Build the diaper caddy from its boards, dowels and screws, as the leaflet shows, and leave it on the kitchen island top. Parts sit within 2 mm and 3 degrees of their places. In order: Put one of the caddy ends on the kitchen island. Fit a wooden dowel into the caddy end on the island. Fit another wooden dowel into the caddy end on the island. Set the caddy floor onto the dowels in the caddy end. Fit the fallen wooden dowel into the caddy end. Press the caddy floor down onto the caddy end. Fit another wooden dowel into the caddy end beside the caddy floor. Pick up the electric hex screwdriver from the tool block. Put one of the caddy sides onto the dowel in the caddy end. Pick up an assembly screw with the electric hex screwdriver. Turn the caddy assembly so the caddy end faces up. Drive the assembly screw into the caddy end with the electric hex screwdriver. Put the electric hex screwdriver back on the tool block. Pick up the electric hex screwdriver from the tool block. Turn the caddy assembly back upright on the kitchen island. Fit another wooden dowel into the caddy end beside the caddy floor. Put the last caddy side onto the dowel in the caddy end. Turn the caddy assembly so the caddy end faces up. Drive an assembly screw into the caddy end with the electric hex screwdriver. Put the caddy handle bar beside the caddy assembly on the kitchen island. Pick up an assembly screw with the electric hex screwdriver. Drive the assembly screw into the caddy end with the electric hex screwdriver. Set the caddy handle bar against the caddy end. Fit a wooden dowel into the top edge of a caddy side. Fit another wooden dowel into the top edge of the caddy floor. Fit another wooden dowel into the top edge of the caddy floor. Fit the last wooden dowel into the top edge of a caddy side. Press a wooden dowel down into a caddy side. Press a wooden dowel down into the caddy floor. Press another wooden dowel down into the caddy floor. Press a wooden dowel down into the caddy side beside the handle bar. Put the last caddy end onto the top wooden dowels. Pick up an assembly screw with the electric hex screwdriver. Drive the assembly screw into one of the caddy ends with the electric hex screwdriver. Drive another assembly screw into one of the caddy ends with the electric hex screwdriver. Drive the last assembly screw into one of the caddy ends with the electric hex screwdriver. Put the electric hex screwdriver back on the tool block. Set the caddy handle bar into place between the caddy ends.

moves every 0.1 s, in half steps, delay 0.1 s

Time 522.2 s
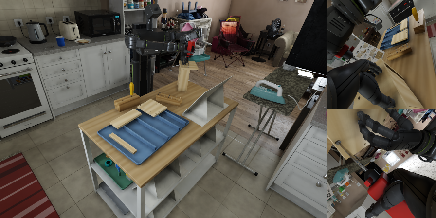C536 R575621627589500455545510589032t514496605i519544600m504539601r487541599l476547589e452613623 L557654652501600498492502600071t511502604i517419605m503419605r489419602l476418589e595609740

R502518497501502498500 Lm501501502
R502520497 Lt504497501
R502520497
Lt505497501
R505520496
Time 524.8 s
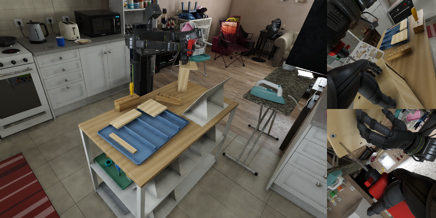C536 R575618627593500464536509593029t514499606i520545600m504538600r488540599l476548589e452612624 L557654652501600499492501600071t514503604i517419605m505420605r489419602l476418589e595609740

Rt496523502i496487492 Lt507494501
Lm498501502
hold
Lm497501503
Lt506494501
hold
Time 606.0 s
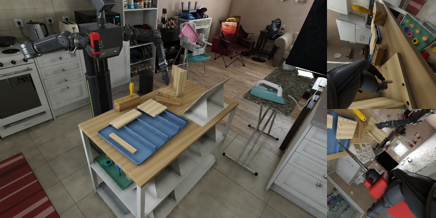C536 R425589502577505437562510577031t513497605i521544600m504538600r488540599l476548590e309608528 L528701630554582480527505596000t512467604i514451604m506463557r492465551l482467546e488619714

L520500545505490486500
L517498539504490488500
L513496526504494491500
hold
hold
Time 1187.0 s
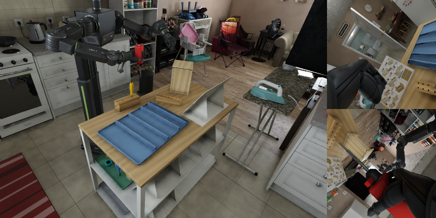C536 R484606529600502496504500600030t512499606i522545600m504538600r488539599l476548590e369580497 L526610594527595488445526579000t518463568i514460604m505463563r491466556l481468550e473607678

L497472469462474523500
L497484483476484513500
L496492495
hold
hold
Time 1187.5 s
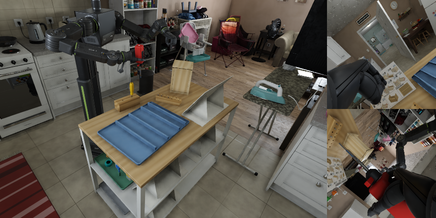C536 R484606529600502496504500600030t512499606i522545600m504538600r488539599l476548590e369580497 L526606588518594471430533563000t518463568i514460604m505463563r491466556l481468550e472609675

L498498503
hold
B500504498
B501510494
B503519488
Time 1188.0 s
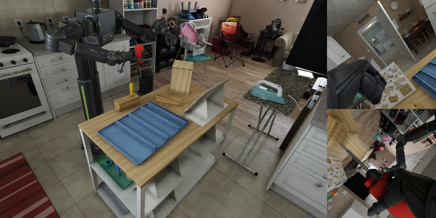C536 R483607529600502495505500600030t512499606i522545600m504538600r488539599l476548590e369580498 L526606587518594471431533564000t518463568i514460604m505463563r491466556l481468550e473609676

B504527484
B505536479
B506543475
B508550470
B509555467
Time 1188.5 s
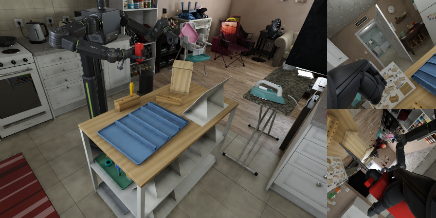C536 R482606539599501487513500599030t512499606i522545600m504538600r488539599l476548590e366580517 L529605594515594469436533569000t518463568i514460604m505463563r491466556l481468550e484609686

B510560464
B510564462
B511568459
B512571458
B512573457
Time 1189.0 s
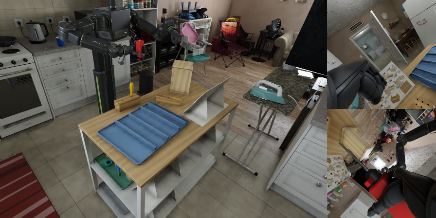C536 R482606556596501473527500596030t512499606i522545600m504538600r488539599l476548590e364580551 L537605604511594467446533578000t518463568i514460604m505463563r491466556l481468550e505609701

B512573457
B512572457
B512570458
B511568459
B510564461
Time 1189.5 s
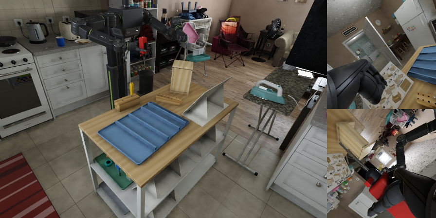C536 R485606575591502459541500591030t512499606i522545600m504538600r488539599l476548590e367580588 L546606614506594466459533585000t518463568i514460604m505463563r491466556l481468550e529609714

B509560464
B509555467
B508549471
B506541475
B505534480
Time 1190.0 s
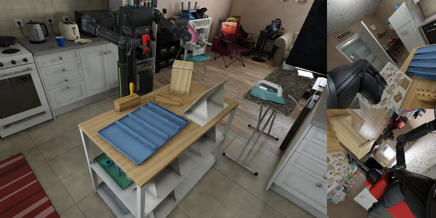C536 R490606589586502449551500586030t512499606i522545600m504538600r488539599l476548590e373580615 L555606620501594466469533589000t518463568i514460604m505463563r491466556l481468550e549609722

B504527484
B503519489
B501510494
hold
hold
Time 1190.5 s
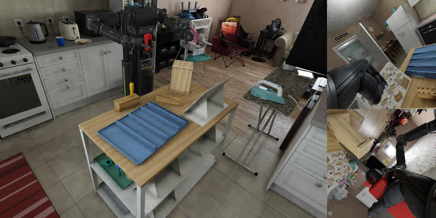C536 R491606593584502446554500584030t512499606i522545600m504538600r488539599l476548590e376580623 L557606622500594466472533590000t518463568i514460604m505463563r491466556l481468550e555609724

hold
hold
hold
hold
R501500506 L499502504
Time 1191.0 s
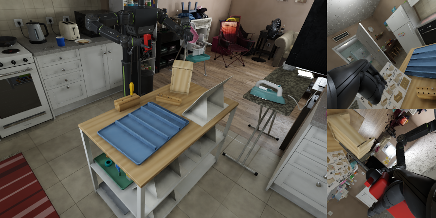C536 R491606592584502446554500584030t512499606i522545600m504538600r488539599l476548590e376580623 L557606622500594466472533590000t518463568i514460604m505463563r491466556l481468550e555609724

R498510503e501514498 L498512503e498512496
R496528502e502530497 L496528502e499528497
R499544502e504546498 L498544503e498546499
R501558503e505552496 L501558503e497556501
R502560504e506554495 L502560504e497558501
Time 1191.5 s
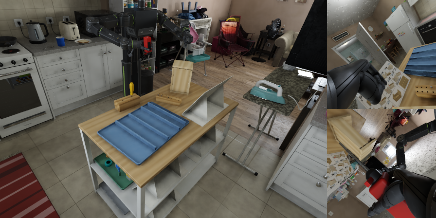C536 R490613592584502446554500584030t512499606i522545600m504538600r488539599l476548590e376587623 L556612621500594466472533590000t518463568i514460604m505463563r491466556l481468550e555615724

R501556506e504554498 L501556506e498554499
R501552506e504554498 L499554504e500554500
R498548506e501554498 L498552506e499552497
R499550504e502554497 L499552504e499552497
R499550504e501554498 L499550504e499552497
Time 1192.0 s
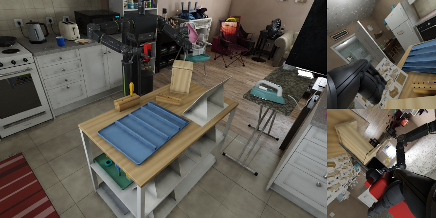C536 R490626592584502446554500584030t512499606i522545600m504538600r488539599l476548590e376598623 L557625621500594466472533590000t518463568i514460604m505463563r491466556l481468550e555627724

R499552504e504554498 L501552503e499552497
R499550504e504554498 L499550504e499552497
R499542504e501552498 L499542504e501548496
R499528504e500542500 L499528504e500536493
hold
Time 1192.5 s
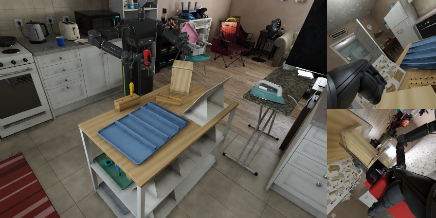C536 R490636592584502446554500584030t512499606i522545600m504538600r488539599l476548590e376609623 L557635621500594466472533590000t518463568i514460604m505463563r491466556l481468550e555638724

hold
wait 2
R501498503
hold
L498512506
L498538510
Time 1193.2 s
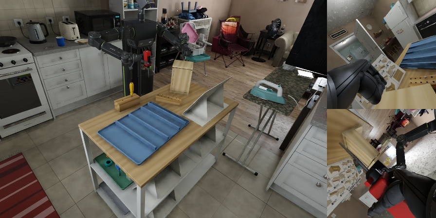C536 R490636592584502446554500584030t512499606i522545600m504538600r488539599l476548590e376610623 L557636621500594466472533590000t518463568i514460604m505463563r491466556l481468550e555639724

L498556513500498500500
L498556513
L498540510
L498520506
L499508504
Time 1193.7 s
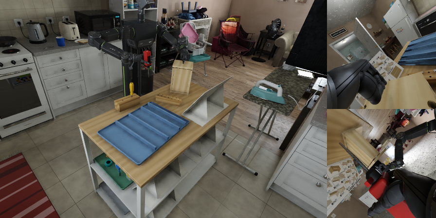C536 R491636592584502446554500584030t512499606i522545600m504538600r488539599l476548590e376610623 L556646623501594466472533590000t518463568i514460604m505463563r491466556l481468550e554645727

hold
hold
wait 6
L501506503
L502514504
L502518504500498500500
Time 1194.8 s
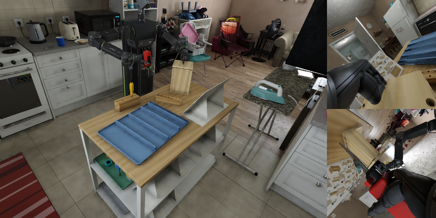C536 R490636592584502446554500584030t512499606i522545600m504538600r488539599l476548590e376610623 L556647623501594466471533590000t518463568i514460604m505463563r491466556l481468550e554645727

L502518504
L499516504
L499516504
L499518504
L501524503500500500500
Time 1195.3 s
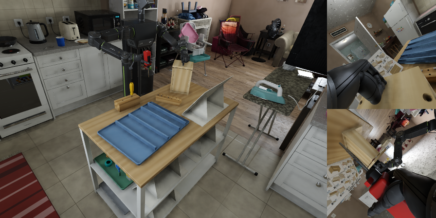C536 R490636592584501446554500584030t512499606i522545600m504538600r488539599l476548590e376610623 L557649623501594465471534590000t518463568i514459605m505463563r491466556l481468550e553647728

L500530500
L501534498
L501536498
L501538498
Li501503499
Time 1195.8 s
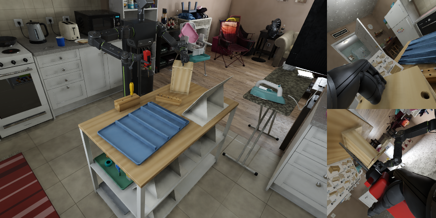C536 R490636593584501446554500584030t512499606i522545600m504538600r488539599l476548590e376610623 L556650624502593463471536589000t518463568i514457605m505463563r491466556l481468550e553648729

Li501504499
Li501505498
Li501506498
hold
Li501505498
L502536497i501506498
Li501507498
L502542497i501508497
L502544497
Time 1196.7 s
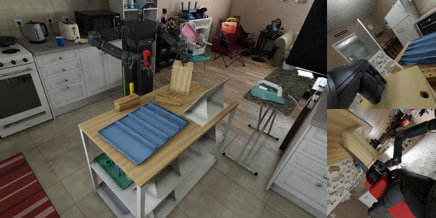C536 R490636593584501446554500584030t512499606i522545600m504538600r488539599l476548590e376610623 L556650624502593463471536589000t518463568i514458605m505463563r491466556l481468550e553648729

L502544497i501506498
hold
hold
Li501506498
L502544497
Li501507498
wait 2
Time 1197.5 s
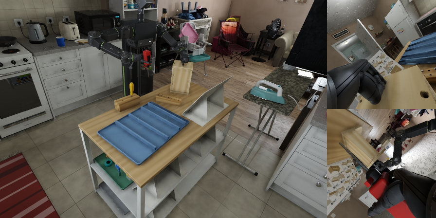C536 R490636593584501446554500584030t512499606i522545600m504538600r488539599l476548590e376610623 L556650624502593463471536589000t518463568i514458605m505463563r491466556l481468550e553648729

L503530495i501508497
L503514495i502509497
L503498495i502510496
L499484497i502511496
L481478504
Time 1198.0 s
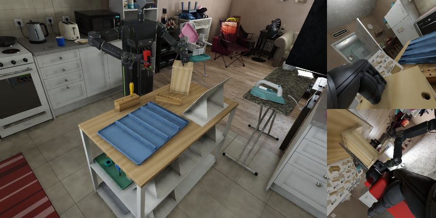C536 R491636592584502446554500584030t512499606i522545600m504538600r488539599l476548590e376611623 L557650623501594465471534589000t518463568i515461604m505463563r491466556l481468550e553647728

L460474512i501507497
L445480516i500499500
L442492513i499498501
L444502510i499497501
L448510508i499495502
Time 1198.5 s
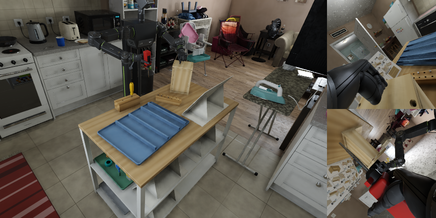C536 R490636592584501446554500584030t512499606i522545600m504538600r488539599l476548590e376610623 L548647624501594465471533590000t518463568i515464603m505463563r491466556l481468550e551648727

L463512508
L480514508
L494516505
L499522504
L501524503
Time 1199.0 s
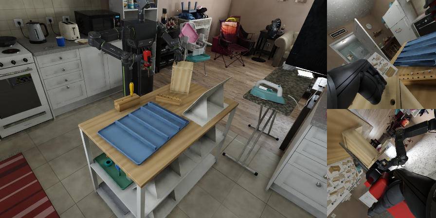C536 R490636592584502446554500584030t512499606i522545600m504538600r488539599l476548590e376610623 L542650625501594466471533590000t518463567i515460604m505463563r491466556l481468550e550651727

L499526504
L501534503
L502540501e499510509
L504544498
L505546496
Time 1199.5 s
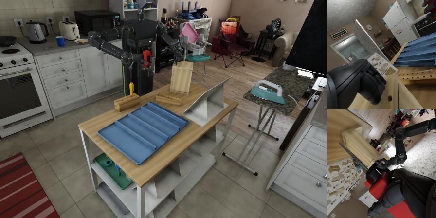C536 R490636593584501446554500584030t512499606i522545600m504538600r488539599l476548590e376610623 L542650626502593463471536589000t518463567i514457605m505463563r491466556l481468550e550652729

Li501504499
hold
Li501505498
Li501507498
hold
Li501506498
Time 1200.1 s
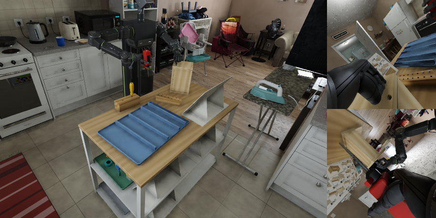C536 R490636593584501446554500584030t512499606i522545600m504538600r488539599l476548590e376610623 L542651626502593462471537589000t518463567i514456606m505463563r491466556l481468550e550652729

Li501507498
Li501507498
hold
Li501507498
hold
Li501508497
L503542495
L503530495i502509497
L505516493i502511496
L505498493
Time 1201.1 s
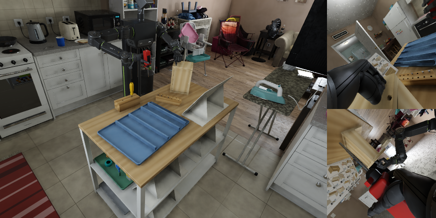C536 R490636593584501446554500584030t512499606i522545600m504538600r488539599l476548590e376611623 L542651626502593463471536589000t518463567i514458605m505463563r491466556l481468550e550651728

L505482496
L526474498
L552472499i501507497
L572480498i500501500
L581490495i500498501
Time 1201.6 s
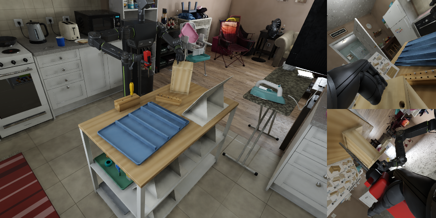C536 R490636592584501446554500584030t512499606i522545600m504538600r488539599l476548590e376610623 L549647624501594466471533590000t517464568i516465603m505463563r491466556l481468550e552647727

L583496492i498495502
L584500490i499498501
L583504492i499498501
L579506494i500498501
L557512498
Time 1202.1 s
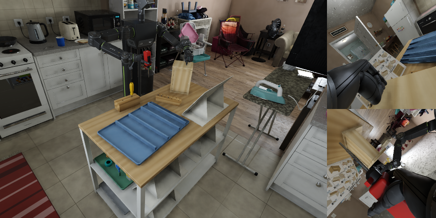C536 R490636592584502446554500584030t512499606i522545600m504538600r488539599l476548590e376610623 L567647621501594466471533590000t518463568i515461604m505463563r491466556l481468550e555643727

L532512500
L509516501
L501520503
L498524503
L499524504
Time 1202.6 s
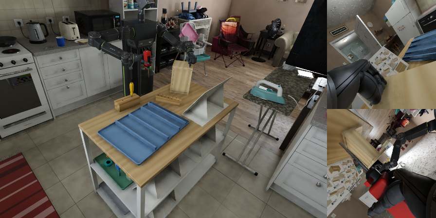C536 R490636592584501446554500584030t512499606i522545600m504538600r488539599l476548590e376610623 L571650621501594465471534590000t518463567i515459605m505463563r491466556l481468550e555643727

L501532503i500501500
L502540501i500502499
L503542499i500503499
L503544499i500502499
hold
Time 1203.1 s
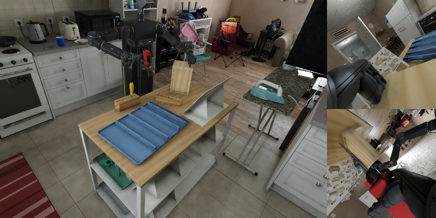C536 R490636593584501446554500584030t512499606i522545600m504538600r488539599l476548590e376610623 L571651622502593463471536589000t518463567i514457605m505463563r491466556l481468550e555644728

Li500503499
Li500504499
hold
Li500505498
L505542496i501506498
Li501508497
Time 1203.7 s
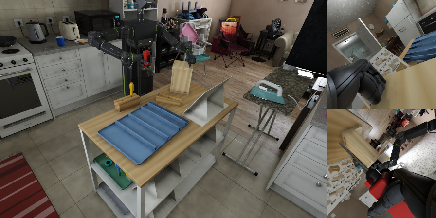C536 R490636593584501446554500584030t512499606i522545600m504538600r488539599l476548590e376610623 L570651622502593463471536589000t518463567i514455606m505463563r491466556l481468550e555644728

Li502510497
L505546496i502511496
L505548496i502511496
L505550496
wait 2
Li502512496
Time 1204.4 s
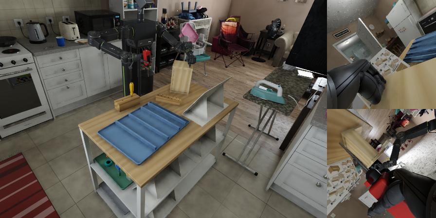C536 R490636593584501446554500584030t512499606i522545600m504538600r488539599l476548590e376610623 L570651622502592462471537588000t518463567i514456606m505463563r491466556l481468550e555645728

hold
Li502513495
Li502514495
Li503514494
Li503515494
hold
Li503516493
hold
L504548498
L504534498i503517493
L502516497i503517492
L502498497i503518492
L500482500
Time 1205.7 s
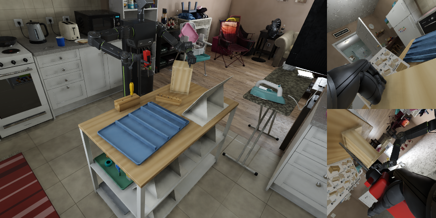C536 R490636592584501446554500584030t512499606i522545600m504538600r488539599l476548590e376611623 L571651621502593464471535589000t518463567i514459605m505463563r491466556l481468550e555644727

L474474509i503515493
L440470517i503511493
L413478520i500499501
L404490519i499495502e491516503
L404500516
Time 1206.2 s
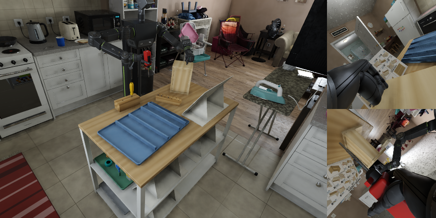C536 R490636592584501446554500584030t512499606i522545600m504538600r488539599l476548590e376610623 L562646623502594465471534590000t517464568i516469601m505463563r491466556l481468550e554645727

L405502514i499497501
L404506516i499497501
L405508517
L429510514
L460514509
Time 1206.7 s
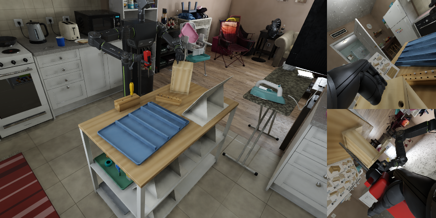C536 R491636592584502446554500584030t512499606i522545600m504538600r488539599l476548590e376610623 L541647625501594465471533590000t517464568i515463603m505463563r491466556l481468550e550650727

L488518504
L498522503
L501526503
L499526504
L501534503i500498501
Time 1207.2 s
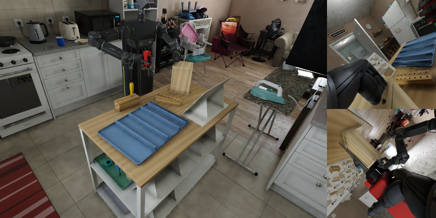C536 R490636592584501446554500584030t512499606i522545600m504538600r488539599l476548590e376610623 L538650626501594465471534589000t517464568i515463604m505463563r491466556l481468550e549652727

L502542501i500498501
L503546499i500497501
L502548497
Li499498501
hold
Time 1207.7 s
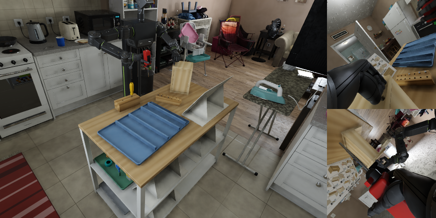C536 R490636593584501446554500584030t512499606i522545600m504538600r488539599l476548590e376610623 L538651627502593463471536589000t518463568i514458605m505463563r491466556l481468550e549653728

L506546492
Li500503499
Li501504499
hold
Li501507498
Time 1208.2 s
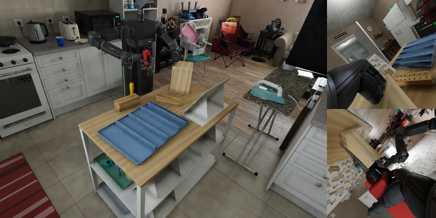C536 R489636593584501446554500584030t512499606i522545600m504538600r488539599l476548590e376610623 L537651627502592462472537588000t518463568i513452607m505463563r491466556l481468550e548653728

hold
Li501509497
Li501509497
Li502510497
Li502510497
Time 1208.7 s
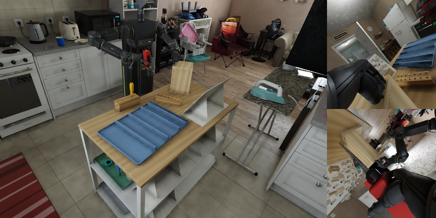C536 R490636593584501446554500584030t512499606i522545600m504538600r488539599l476548590e376610623 L537651627502592462471537588000t518463567i514456606m505463563r491466556l481468550e549653729

hold
Li502510496
L506538492i501508497
L505524493i501508497
L505508493i501509496
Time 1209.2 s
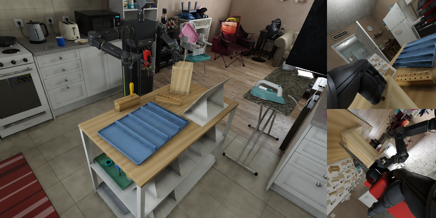C536 R490636593584501446554500584030t512499606i522545600m504538600r488539599l476548590e376610623 L538651627502593463471536589000t518463568i514459605m505463563r491466556l481468550e549653728

L505492496i502509496
L503476499
L499460504e515470489
L497458508i499497501e518466491
L497474508i498493503
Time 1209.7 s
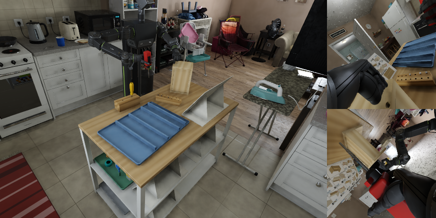C536 R491636592584502446554500584030t512499606i522545600m504538600r488539599l476548590e376610623 L538646626501594466471533590000t518463567i516467601m505463563r491466556l481468550e551648726

L499490504
Li499496502
Li500498501
hold
R508502498499502502500
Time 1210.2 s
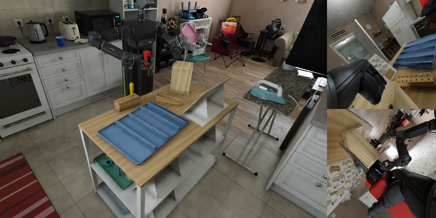C536 R491636592584502446554500584030t512499606i522545600m504538600r488539599l476548590e376610623 L538645626501594466471533590000t518463567i515460605m505463563r491466556l481468550e551647726

R524510487498504503500
R547524474497508505500
R566540465495510507500
R578550461494512508500
R582556462494514508500
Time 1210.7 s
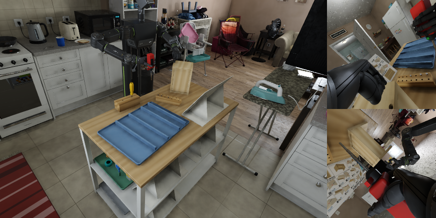C536 R500642586581503441558504581030t512499606i522545600m504538600r488539599l476548590e386612617 L538645626501594466471533590000t518463567i515460605m505463563r491466556l481468550e551647726

R581560464494516508500
R578564469494518508500
R560566476497514508500
R537568489498510506500e554540489
R514558497
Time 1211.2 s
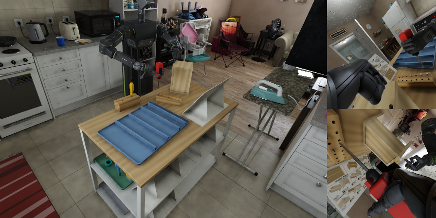C536 R515656578575505434566509575030t512499606i522545600m504538600r488539599l476548590e401621611 L538645626501594466471533590000t518463567i515460605m505463563r491466556l481468550e551647726

R503546502
R499526504
R499514504
hold
hold
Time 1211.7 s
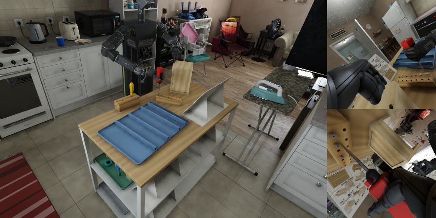C536 R515663578574505433567510574030t512499606i522545600m504538600r488539599l476548590e404624611 L538645626501594466471533590000t518463567i515460605m505463563r491466556l481468550e551647726

hold
R499496504
hold
hold
R501494506
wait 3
